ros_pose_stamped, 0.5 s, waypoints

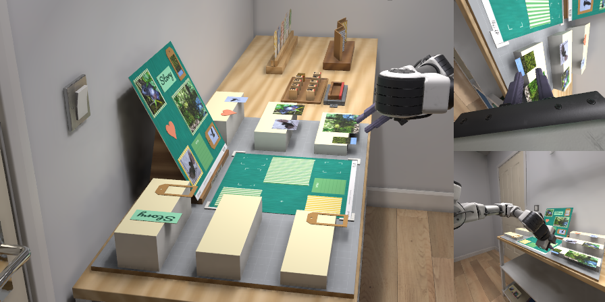R 601 -279 93, 74 -13 -66, 65 -11 75, 24. Base. Camera 870 1349 746, 5 -91 -41, -100 -4 -3
pose: {position: {x: 0.6014, y: -0.2786, z: 0.0934}, orientation: {x: 0.698, y: 0.586, z: 0.265, w: 0.315}}
gripper: {position: 0.0238}
base: {forward: 0.0000, left: 0.0000, turn_left: 0.000}

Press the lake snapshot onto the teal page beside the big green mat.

pose: {position: {x: 0.6100, y: -0.2803, z: 0.0591}, orientation: {x: 0.680, y: 0.564, z: 0.299, w: 0.360}}
base: {forward: 0.0003, left: 0.0003, turn_left: 0.000}
